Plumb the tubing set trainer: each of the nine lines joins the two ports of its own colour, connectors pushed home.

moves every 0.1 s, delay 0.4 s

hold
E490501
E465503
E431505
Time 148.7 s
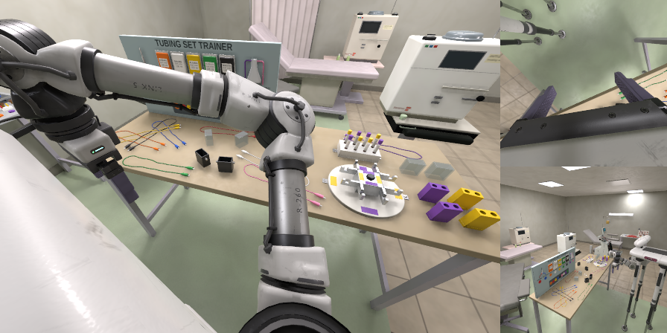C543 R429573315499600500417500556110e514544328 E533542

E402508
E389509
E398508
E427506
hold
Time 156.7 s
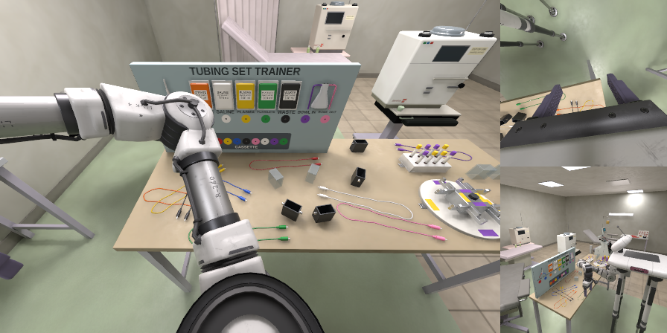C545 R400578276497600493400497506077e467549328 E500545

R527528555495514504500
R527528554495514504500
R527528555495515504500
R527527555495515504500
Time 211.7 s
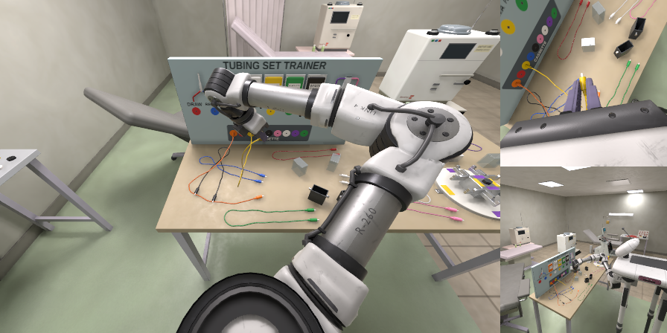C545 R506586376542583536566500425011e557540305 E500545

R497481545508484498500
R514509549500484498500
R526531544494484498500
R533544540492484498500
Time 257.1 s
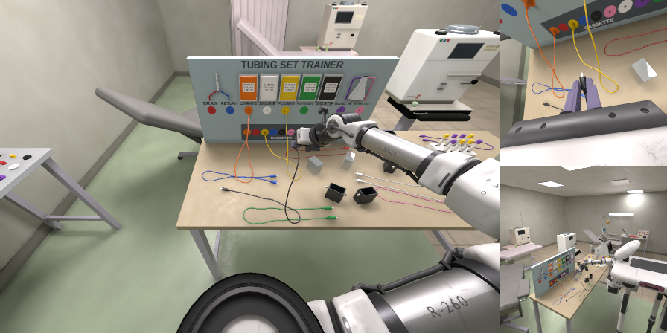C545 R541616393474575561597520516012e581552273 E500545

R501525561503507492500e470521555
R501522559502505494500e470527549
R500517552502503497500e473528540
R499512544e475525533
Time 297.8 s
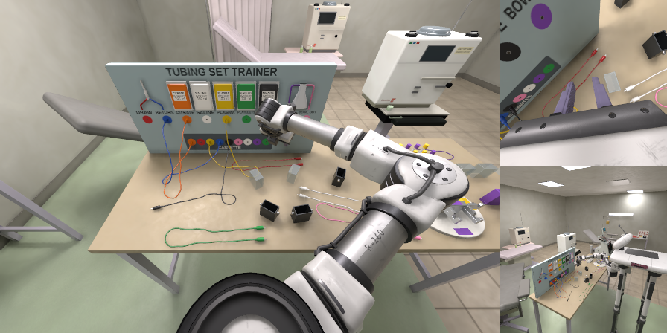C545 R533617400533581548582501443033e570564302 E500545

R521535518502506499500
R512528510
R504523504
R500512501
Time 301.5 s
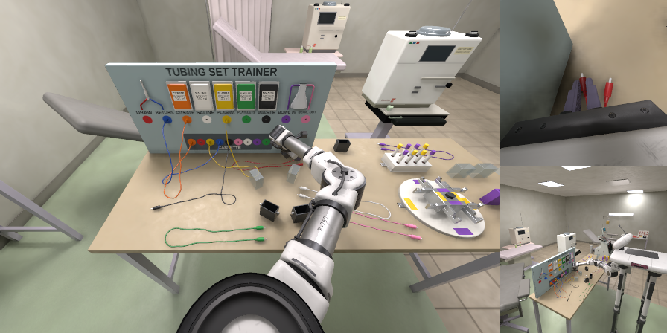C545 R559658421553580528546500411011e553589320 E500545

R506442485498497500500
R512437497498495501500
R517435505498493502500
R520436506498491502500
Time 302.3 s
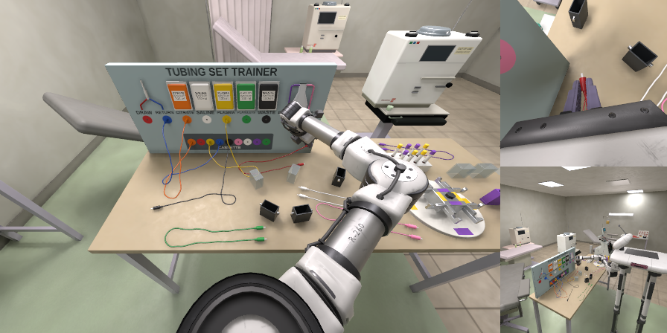C545 R564625410549582531554499416011e566572308 E500545

R512435505501491501500
R509434505504491501500
R506433505509490500500
R505432505514490500500
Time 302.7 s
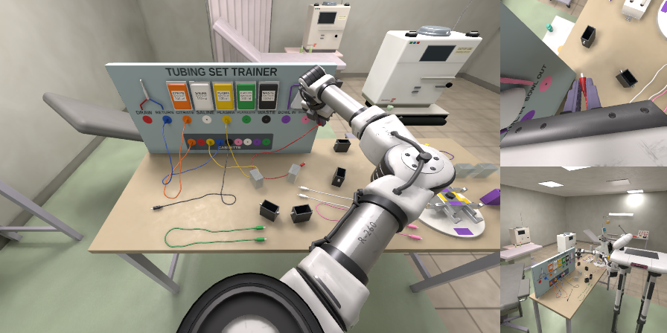C545 R572599413543583535565498424011e566561305 E500545

R503432504518491500500
R501431504522491499500
R499431504523491498500
R499430504524491497500
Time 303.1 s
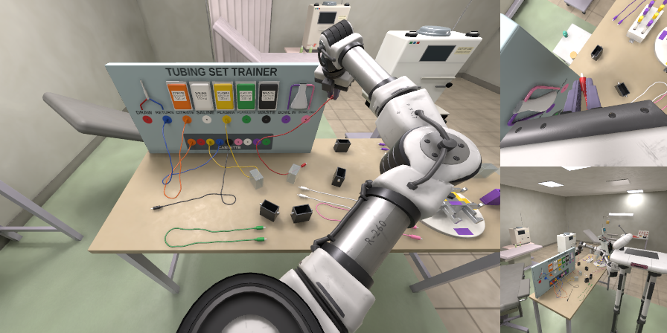C545 R575573415537581546574505433011e565550302 E500545

R499429504524491497500
R500429503524491496500
R500428503524492495500
R500428502524493494500
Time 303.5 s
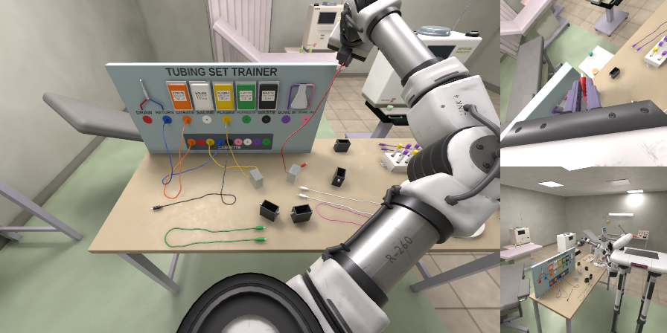C545 R576541417530559575583523449011e569544292 E500545

R499428502524493494500
R500427501525494493500
R499427501525494493500
R499427500525495492500
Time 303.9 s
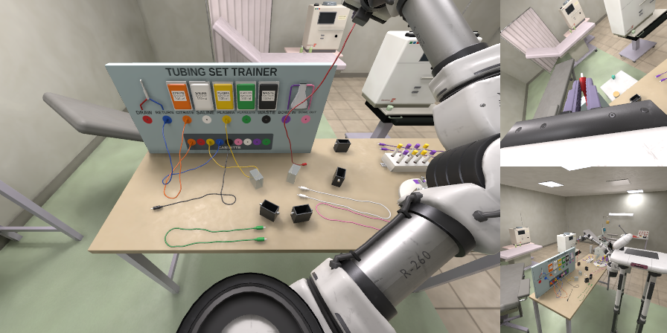C545 R576512418523530593589531468011e570542288 E500545

R499427497526496492500
R498428492525497492500
R496433482518497491500e489492511
R494440473509498491500e489486503
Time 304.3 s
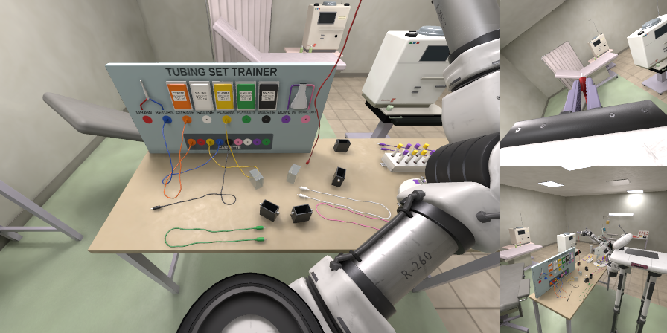C545 R576486418517500599594530484011e570542288 E500545

R492454465504498492500e496489495
R491467461502498493500e504496489
R493482465502499494500
R495490474501499496500
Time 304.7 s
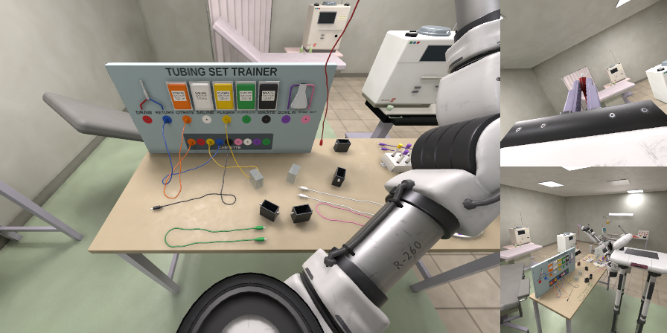C545 R575458413511470595598521496011e566539293 E500545

R496496486
hold
hold
hold
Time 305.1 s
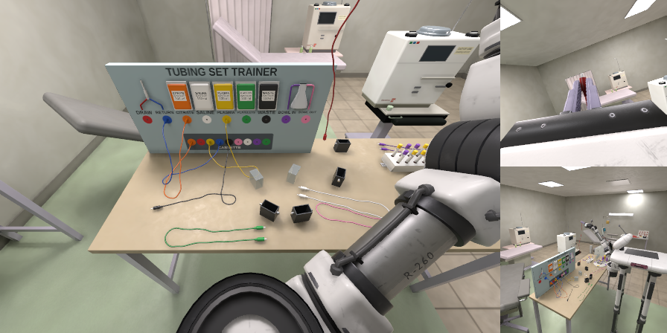C545 R572446398506466594599512498011e567537287 E500545

hold
hold
hold
hold
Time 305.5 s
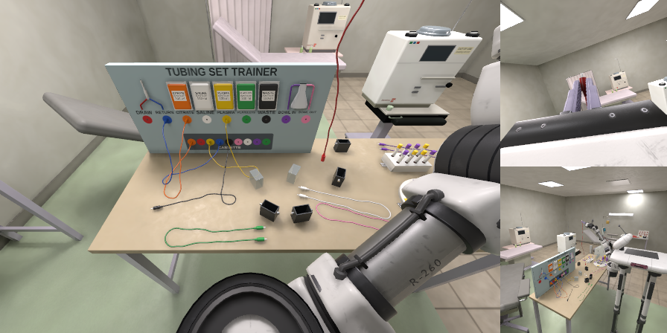C545 R571445396505467594599512498011e568536287 E500545

hold
hold
hold
hold
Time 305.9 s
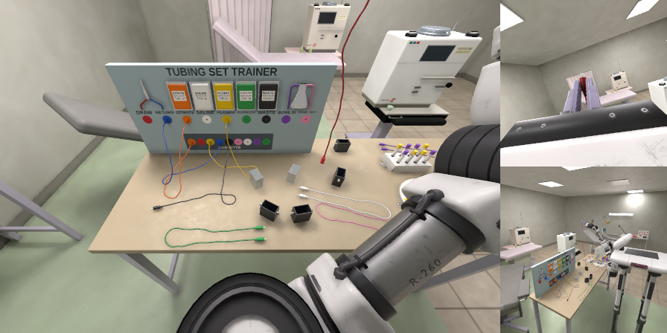C545 R571445397505467594599512498011e568536287 E500545

hold
hold
hold
hold
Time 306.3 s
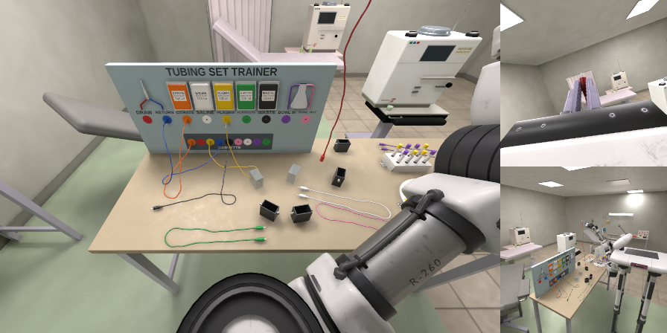C545 R571445397505467594599512498011e568536287 E500545

hold
hold
hold
hold
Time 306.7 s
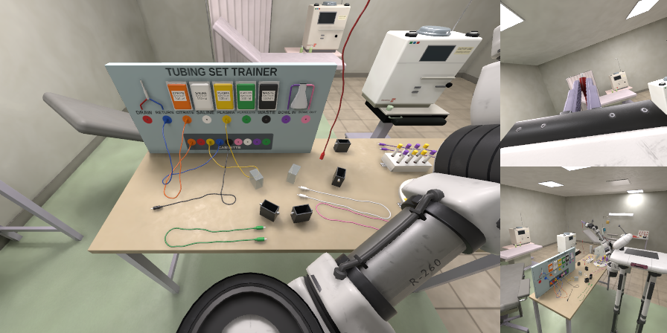C545 R571445397505467594599512498011e568536287 E500545

hold
hold
hold
hold
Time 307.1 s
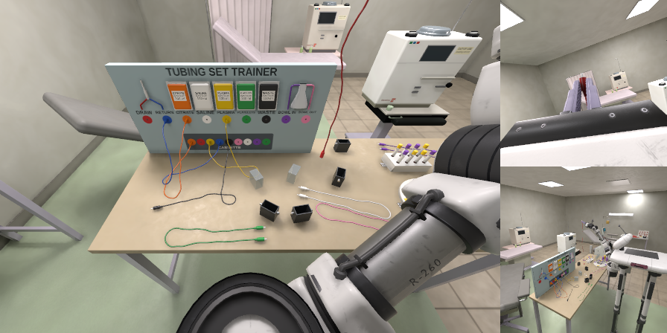C545 R571445397505467594599512498011e568536287 E500545

hold
hold
hold
hold
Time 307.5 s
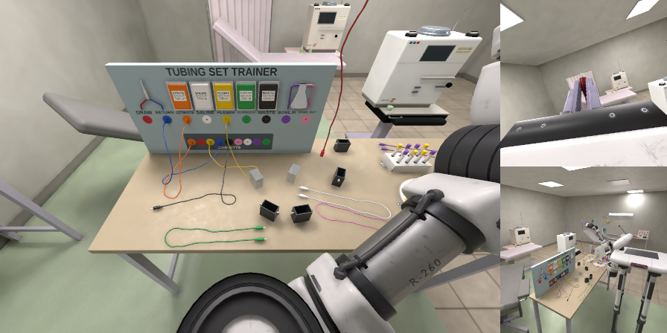C545 R571445397505467594599512498011e568536287 E500545

hold
hold
hold
hold
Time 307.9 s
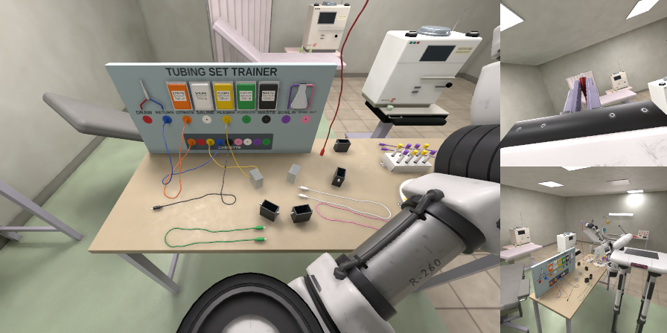C545 R571445397505467594599512498011e568536287 E500545

hold
hold
hold
hold
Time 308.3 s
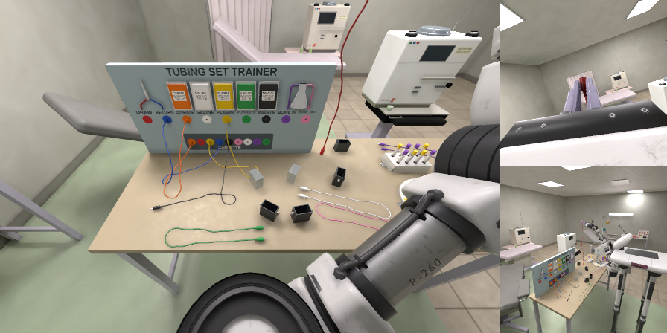C545 R571445397505467594599512498011e568536287 E500545

hold
hold
hold
hold
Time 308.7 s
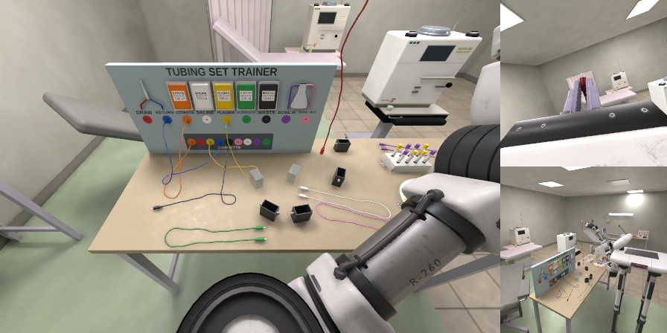C545 R571445397505467594599512498011e568536287 E500545

hold
hold
hold
hold
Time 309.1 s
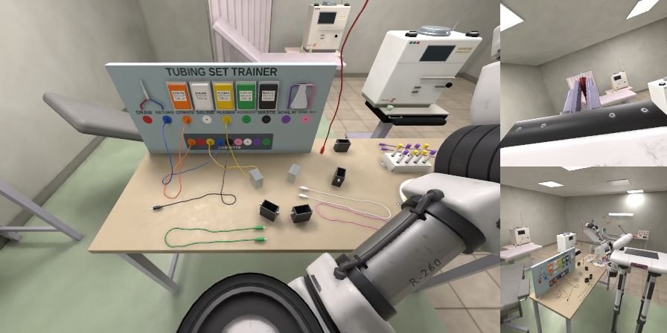C545 R571445397505467594599512498011e568536287 E500545

hold
hold
R493501490
R484502479500500499500
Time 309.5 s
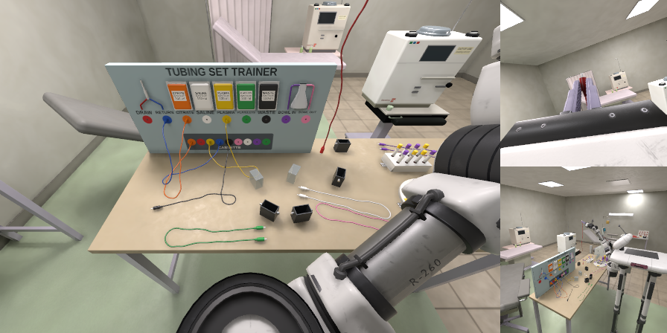C545 R571445397505467594599512498011e568536287 E500545

R475502467501500498500
R469502461501500496500
R465502458501499494500
R465502458501499493500
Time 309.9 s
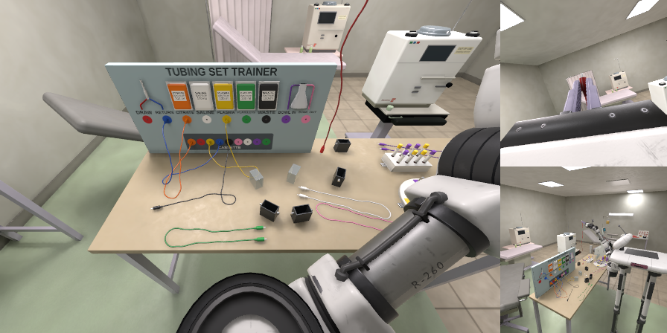C545 R570446394506466594599512498011e568537286 E500545

R469502462502499494500
R473502468502499495500
R480501476501499496500
R486501483
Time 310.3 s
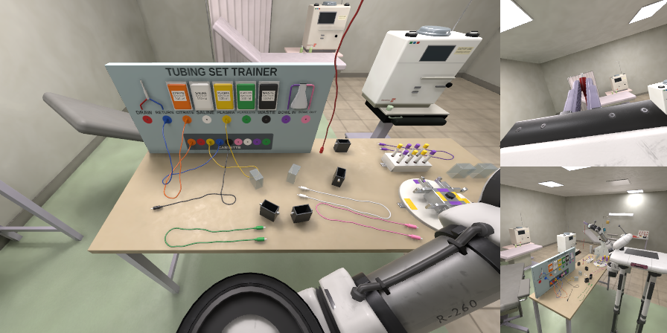C545 R555446376503464593600504499011e575539272 E500545

R493500491
hold
hold
hold
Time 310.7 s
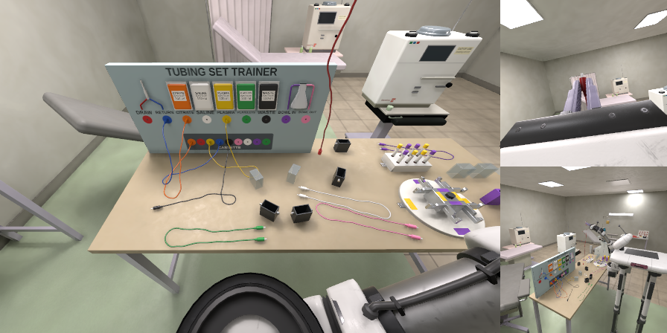C545 R547446366500462593600499500011e577540267 E500545

hold
hold
R500500500
hold
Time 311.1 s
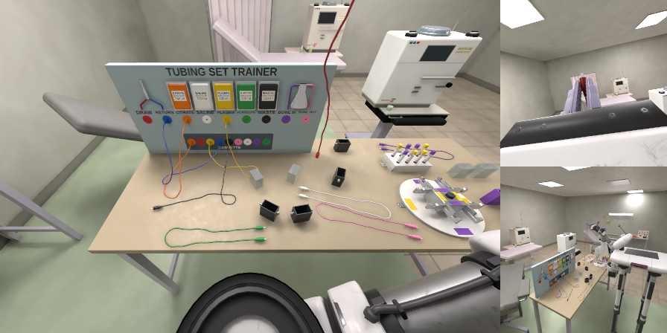C545 R546446365500462593600499500011e577540266 E500545

hold
hold
hold
Re501504505
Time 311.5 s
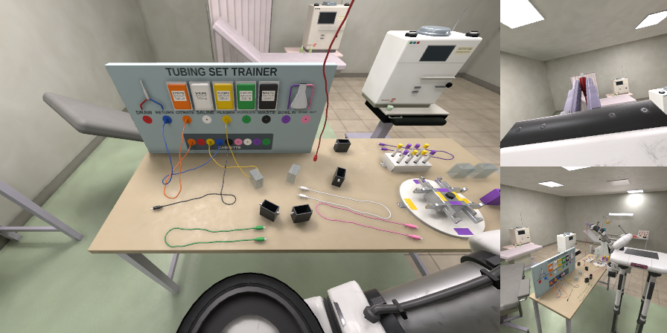C545 R546446365500462593600499500011e577540266 E500545

Re501507512
hold
Re500504507
R499499499
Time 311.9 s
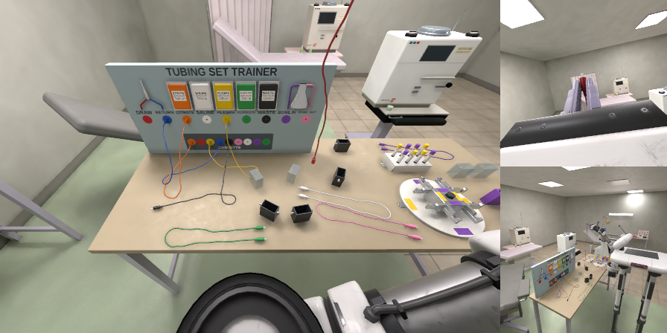C545 R546446365500462593600499500011e577540266 E500545

hold
hold
hold
B500501500
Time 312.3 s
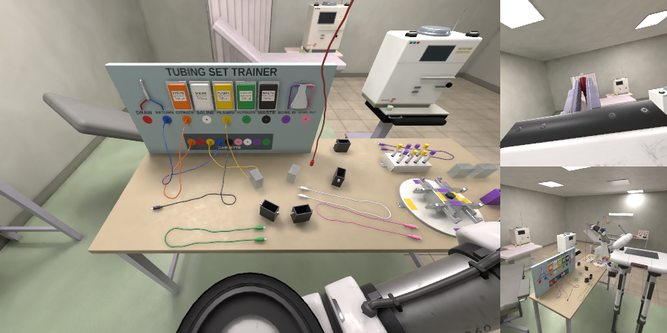C545 R546446365500462593600499500011e577542269 E500545

B500505500
R500500500 B500510500
B500517500
B500523500
